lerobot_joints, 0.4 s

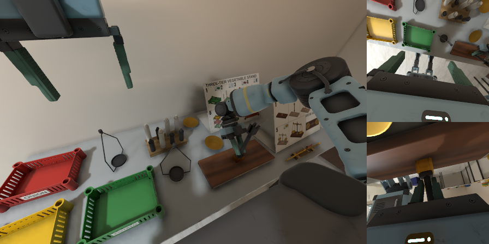R joints -49 139 30 81 134 -94 15, 380 -400 87, -76 0 -64, 0 -100 0, 20. L joints 140 13 -72 81 -66 115 -102, 431 36 456, 0 0 -100, 0 -100 0, 110. Torso joints 433. Base. Camera 177 -33 552, 69 -29 -66, -39 -92 0
{"right_j1.pos": -48.8, "right_j2.pos": 139.0, "right_j3.pos": 29.7, "right_j4.pos": 81.0, "right_j5.pos": 133.8, "right_j6.pos": -94.4, "right_j7.pos": 15.4, "right_grip.pos": 18, "left_j1.pos": 139.9, "left_j2.pos": 12.7, "left_j3.pos": -72.2, "left_j4.pos": 81.4, "left_j5.pos": -65.8, "left_j6.pos": 115.2, "left_j7.pos": -101.7, "left_grip.pos": 100, "t1.pos": 433.3, "forward.pos": 0.0, "left.pos": 0.0, "turn_left.pos": 0.0}

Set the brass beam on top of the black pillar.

{"right_j1.pos": -49.1, "right_j2.pos": 139.3, "right_j3.pos": 29.9, "right_j4.pos": 80.3, "right_j5.pos": 134.0, "right_j6.pos": -94.7, "right_j7.pos": 15.2, "right_grip.pos": 36, "left_j1.pos": 139.8, "left_j2.pos": 12.7, "left_j3.pos": -72.3, "left_j4.pos": 81.5, "left_j5.pos": -65.8, "left_j6.pos": 115.2, "left_j7.pos": -101.7, "left_grip.pos": 100, "t1.pos": 433.3, "forward.pos": 0.0, "left.pos": 0.1, "turn_left.pos": 0.0}
